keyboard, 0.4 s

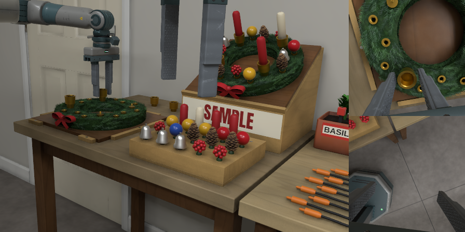R 21 89 537, 0 100 0, 39 0 -92, 128. L -255 279 1312, 0 100 0, -63 0 -78, 46. Base. Camera 358, 1 26 96, 100 -4 0

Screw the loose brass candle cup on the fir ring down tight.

L> e1 x22
